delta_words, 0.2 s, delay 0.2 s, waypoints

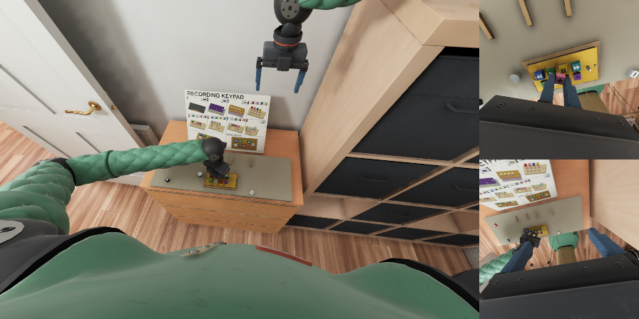R 119 343 494, 0 100 0, 100 0 -10, 110. L -100 736 388, 0 100 0, 82 0 -57, 18. Camera 804, 0 84 54, 100 0 0

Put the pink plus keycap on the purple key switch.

R right 1 tipaway 0 L right 34 down 2 near 23 ccw 26 close 2
